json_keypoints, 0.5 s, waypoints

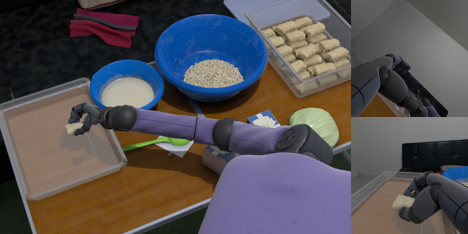R 747 -327 89, 58 40 -71, 64 -76 9, 25, tips 17 17 106, 26 58 106, 7 58 106. L 477 102 279, -4 -99 10, -97 2 -23, 83, tips 17 11 104, 26 -92 107, 7 -92 107. Camera 113 491 1342, 22 -59 -78, -94 -35 0
{"right": {"points": [677.4, -375.5, 174.0, 732.5, -309.7, 87.1, 761.5, -344.4, 91.1], "thumb": [17.5, 16.6, 105.5], "index": [26.3, 57.6, 106.3], "middle": [7.2, 57.6, 106.3]}, "left": {"points": [481.7, 221.1, 267.1, 426.7, 102.8, 266.9, 526.6, 100.8, 290.5], "thumb": [16.7, 10.8, 104.2], "index": [26.3, -91.8, 106.6], "middle": [7.2, -91.8, 106.6]}}

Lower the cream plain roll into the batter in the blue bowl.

{"right": {"points": [650.3, -422.8, 232.6, 720.7, -366.5, 150.7, 740.9, -402.7, 153.7], "thumb": [17.3, 19.1, 105.2], "index": [26.3, 55.6, 105.8], "middle": [7.2, 56.7, 105.8]}, "left": {"points": [481.6, 221.2, 267.1, 426.7, 102.8, 266.9, 526.5, 100.9, 290.5]}}
